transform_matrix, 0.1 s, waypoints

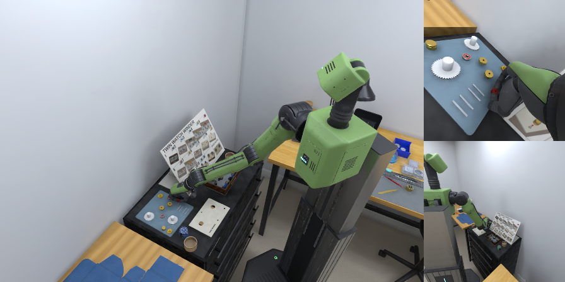R 481 -421 886, 0 0 -100, 76 -65 0, 3, tips 18 33 106, 19 59 108, 6 44 65, -10 42 57. Base. Camera 781 519 2147, -35 -67 -66, -90 45 2
matrix: 0.651 0.759 -0.003 0.481 0.759 -0.651 -0.001 -0.421 -0.003 -0.002 -1.000 0.886; gripper: 0.003; thumb: 0.018 0.033 0.106; index: 0.019 0.059 0.108; middle: 0.006 0.044 0.065; ring: -0.010 0.042 0.057
base: 0.000 0.000 0.000

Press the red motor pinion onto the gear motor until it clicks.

matrix: 0.654 0.757 -0.004 0.482 0.757 -0.654 -0.004 -0.421 -0.005 0.000 -1.000 0.899; gripper: 0.000; thumb: 0.019 0.037 0.104; index: 0.020 0.053 0.105; middle: 0.006 0.044 0.064; ring: -0.010 0.042 0.056
